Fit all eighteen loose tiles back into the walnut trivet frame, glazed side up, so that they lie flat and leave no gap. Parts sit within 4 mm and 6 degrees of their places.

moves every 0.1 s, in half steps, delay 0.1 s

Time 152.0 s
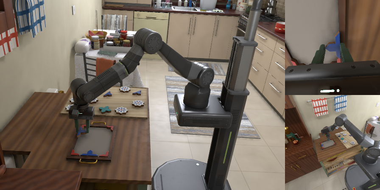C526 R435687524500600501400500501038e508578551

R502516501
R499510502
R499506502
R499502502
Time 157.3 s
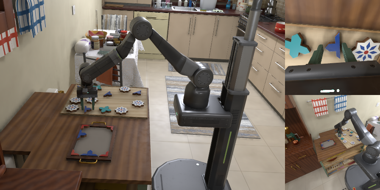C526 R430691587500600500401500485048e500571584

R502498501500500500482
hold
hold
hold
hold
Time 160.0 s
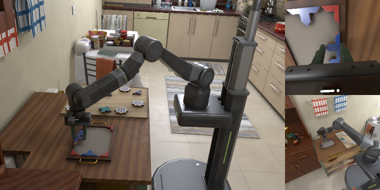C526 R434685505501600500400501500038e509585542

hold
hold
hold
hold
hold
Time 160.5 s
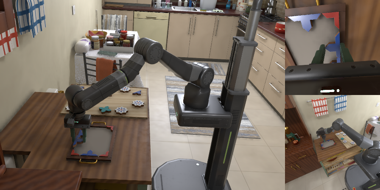C526 R434685504500600500400500501038e509586541

hold
R502496504
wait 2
R502498501
hold
R502502501
R502510501
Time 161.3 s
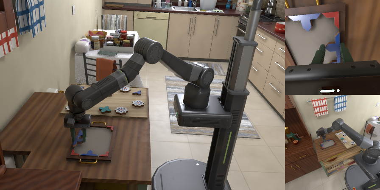C526 R434686504500600500400500501038e509586541

R502516501
R502518501
R502514501
R500508500
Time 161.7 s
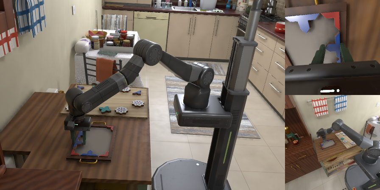C526 R434690504500600500400500501038e508588541

R499502502
R499500502
hold
R501500503
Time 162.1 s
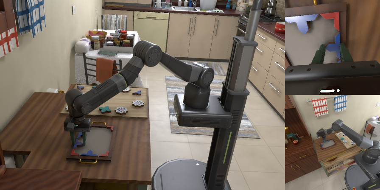C526 R434690504500600500400500501038e508589540

R501500503500500500510
R501500503500500500507
hold
hold
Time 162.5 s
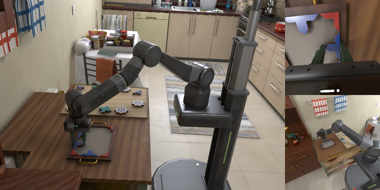C526 R434690504501600500400501501046e508589540

hold
hold
R502498501
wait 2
R502478504
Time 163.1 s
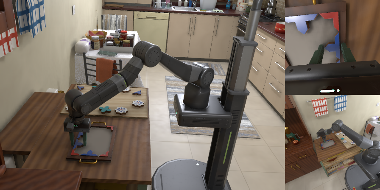C526 R434691504500600500400500501045e508589540

R505460511500502500503
R521460540499508502500
R535474574500512500500
R545484595500514500500
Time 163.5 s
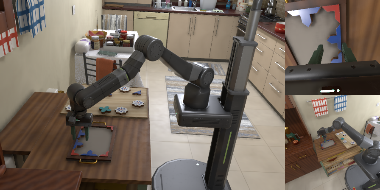C526 R438684512500600500400500506048e511579546

R548490599500516500500
R549492600500516500500
R549492600500516500500
R549494600500516500500
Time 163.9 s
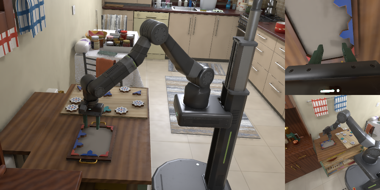C526 R448682534500600499402500518048e516564557

R551494601501514498500
R550496602501514498500
R548496601500516500500
R549496600500516500500
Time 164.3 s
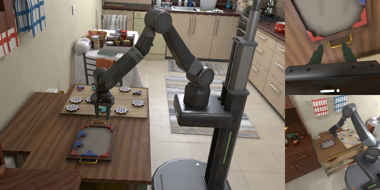C526 R458682555500600499404500529048e520555568

R549496600503516499500
R549498600503516499500
R549498600500516500500
R549500600500514500500
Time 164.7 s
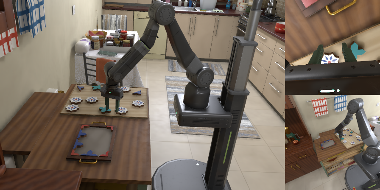C526 R468682577500600499408500540048e524548579

R549500600501514498500
R548500599503516499500
R549500600502516501500
R550500598500516500500
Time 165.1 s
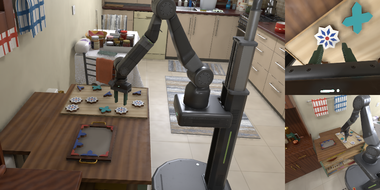C526 R479682598500600500414500550048e527544590

R549500600500516500500
R548502599502516501500
R549504600503514499500
R550504598501514498500
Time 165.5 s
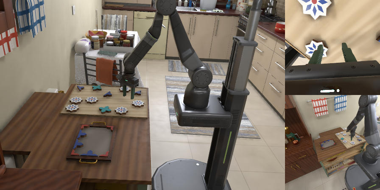C526 R489683619500600500420500560048e529542602

R549504597500516500500
R547506596502516501500
R545508592503516499500
R535512574501516498500
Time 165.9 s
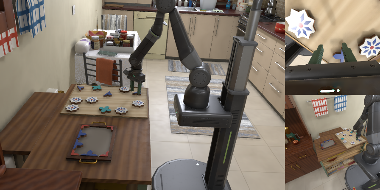C526 R499684640499600500428500569048e531542615

R526514551501514498500
R514510526
R504502508502502501500
R500498500
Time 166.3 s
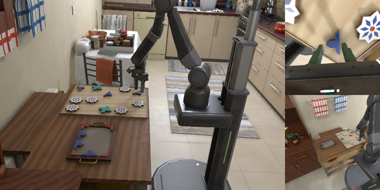C526 R502686647500600500432500574048e531544620

hold
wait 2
R502500497
R501500496
hold
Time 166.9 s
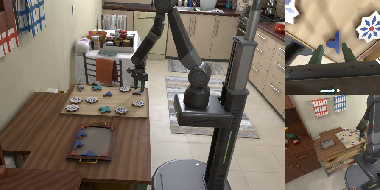C526 R502686647499600500432500574048e531544619

hold
hold
R503506499
R503514499500502500500
R503518499
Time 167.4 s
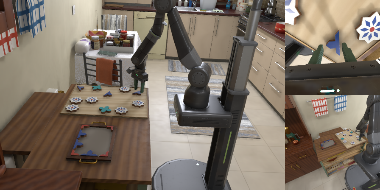C526 R502687647500600500433500574048e529545620

R500516500
R501512498
R501506498
hold
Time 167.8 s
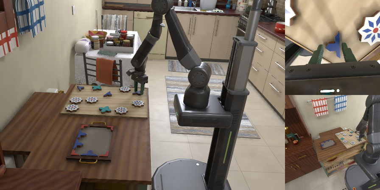C526 R502691647500600500433500574048e527546621

hold
R503500499500500500482
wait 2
R501498498
hold
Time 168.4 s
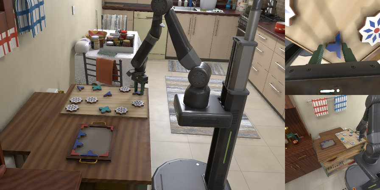C526 R502691647500600500433500574038e527547621

hold
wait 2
R501478498
R499462490500504500500
R493466464500518500500
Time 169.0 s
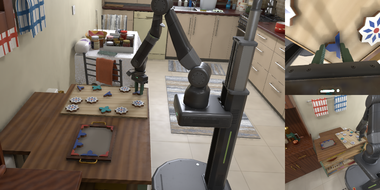C526 R502688647500600500433500575038e530544619

R485482435500532500500
R480492417500538500500
R478494414500538500500
R476494412500538500500
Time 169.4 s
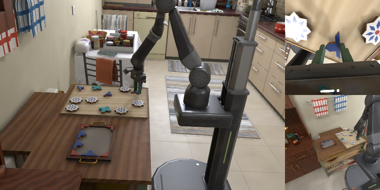C526 R499684633500600501452500588038e531542608

R477496411497538501500
R479498412497538501500
R478496414499538502500
R476496412500538500500
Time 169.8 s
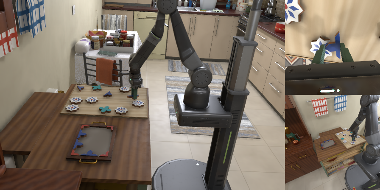C526 R494684614500600500479500598038e531542597

R477498411498538499500
R479498412497538501500
R478498414499538502500
R478498414499538502500
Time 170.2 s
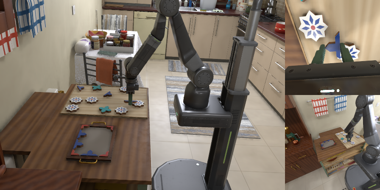C526 R488683595500600500508500600038e530543586

R478498414500540500500
R478498414498540499500
R478498414497538501500
R478500414499538502500
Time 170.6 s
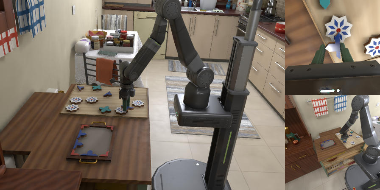C526 R483683576500600500536499593038e530545576

R478500414500538500500
R478498414500538500500
R480498415497538501500
R480500415497538501500
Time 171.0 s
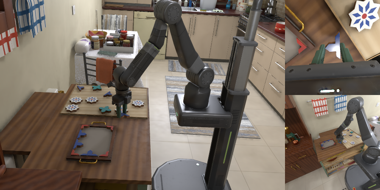C526 R478683557500600501561499579038e529549566

R478500414499538502500
R478500414500538500500
R480500415500538500500
R477500415499538502500
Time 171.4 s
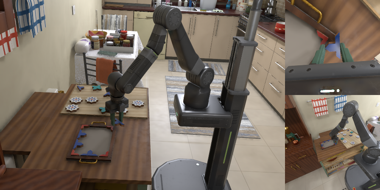C526 R473684538500600501581499558038e528554556

R477500415499538502500
R480500415497538501500
R479500416497538501500
R480500422500538500500
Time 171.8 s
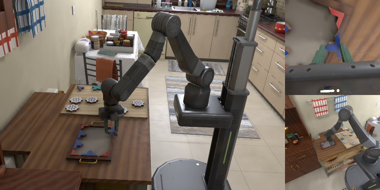C526 R468684519500600500594500533038e527561547

R484502430500538500500
R488504446499538502500
R491504463499536502500
R495502482498522499500
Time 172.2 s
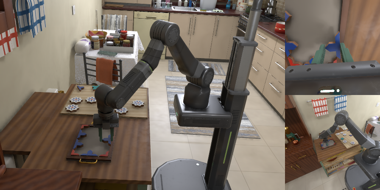C526 R464685505500600501600500505038e525567541

hold
hold
R503498502499500502500
hold
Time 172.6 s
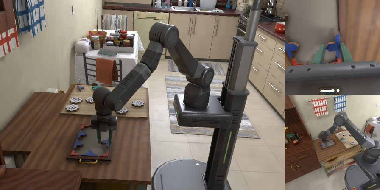C526 R464686503501600500600499498038e525568541

hold
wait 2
R502496504
hold
hold
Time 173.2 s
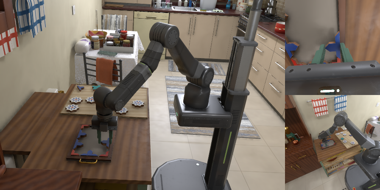C526 R464685504500600500600500498038e525567541

R501498503
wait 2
R502506504
R502514504
R502518504502500501500
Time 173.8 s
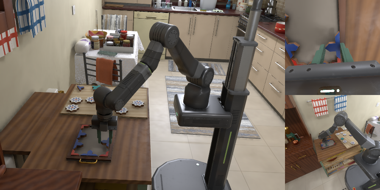C526 R464687504500600500600500498038e525568540

R502516501
R503512502
R503506502
R506500502
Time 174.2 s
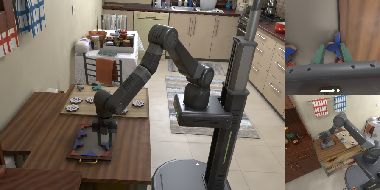C526 R464690504500600501600500498038e524570539

R504498501
R503500502
R502500501498500499510
R502500501500500500507
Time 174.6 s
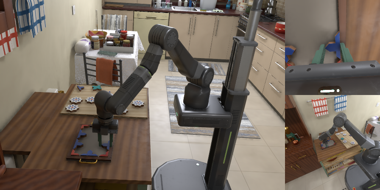C526 R464690504500600500600500498038e524570539

hold
R503498502
hold
hold
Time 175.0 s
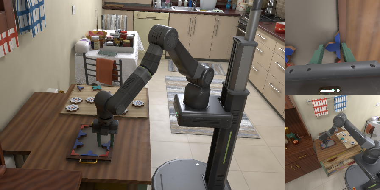C526 R465691504500600501600500498045e524570539

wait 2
R501478503
R499462509500498500500
R488462540500496500500
R476476573500494500503
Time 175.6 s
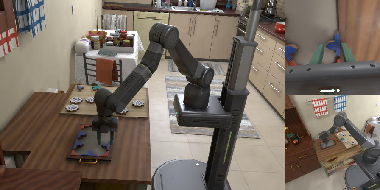C526 R464686506500600501600500500045e525566542

R465484592498492499500
R464490598500490500500
R463492600500492500500
R464492601500492500500
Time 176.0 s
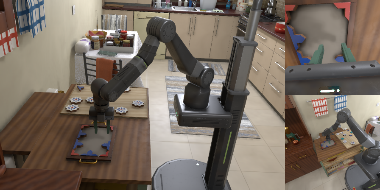C526 R457683525500600500600500506047e520562553

R464494601500492500500
R464494601502492501500
R464496601502492501500
R464496601500492500500
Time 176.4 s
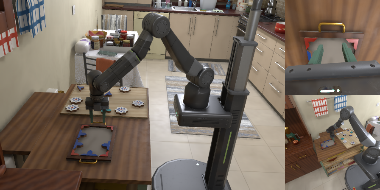C526 R448682547500600500599500512048e515561565

R464496601500492500500
R464496601500492500500
R466498599500492500500
R466498599502490501500
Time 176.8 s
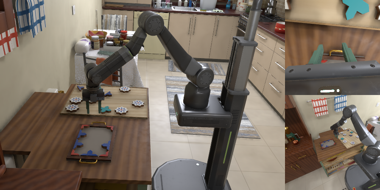C526 R440682568500600500598500518048e509562576

R463498600502490501500
R463500600500492500500
R463500600500492500500
R466498599502492501500
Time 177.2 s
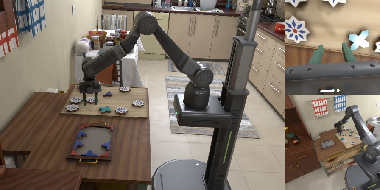C526 R432682590500600500597500524048e504565587

R466500599502492501500
R464500598502492501500
R464502598500492500500
R466502599500492500500
